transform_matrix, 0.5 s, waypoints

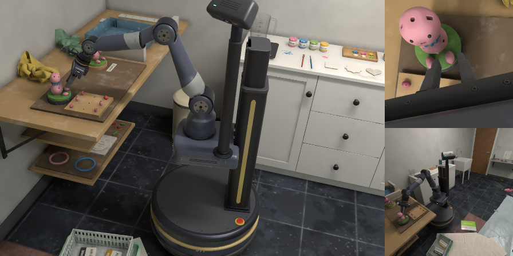R 673 23 85, 52 7 -85, 22 -97 5, 31. Base. Camera -21 1722 1095, 6 -82 -57, -99 -10 5
matrix: 0.824 0.220 0.523 0.673 0.214 -0.974 0.073 0.023 0.525 0.052 -0.850 0.085; gripper: 0.031
base: 0.000 0.000 0.000

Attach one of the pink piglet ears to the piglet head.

matrix: 0.863 -0.070 0.501 0.610 -0.056 -0.998 -0.041 0.025 0.502 0.007 -0.865 0.098
